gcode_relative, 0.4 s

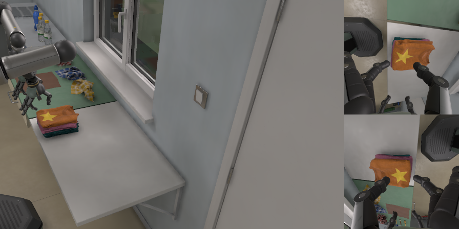R 371 -16 1000, 22 6 -97, -97 6 -21, 52, tips 0 -36 145, 23 103 129, 0 34 147, -23 101 130. L 382 143 1001, 22 -9 -97, 97 -6 22, 52, tips 0 36 145, 23 -103 129, 0 -34 146, -23 -103 129. Base. Camera -116 -1586 2049, 57 61 -55, 78 -61 12

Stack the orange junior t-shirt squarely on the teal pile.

T1 G91 G1 X0.2 Y-5.4 Z12.9 A0.6 B1.9 C0.1 S53.2
T2 G91 G1 X1.1 Y4.5 Z12.9 A-0.1 B2.2 C0.0 S52.6
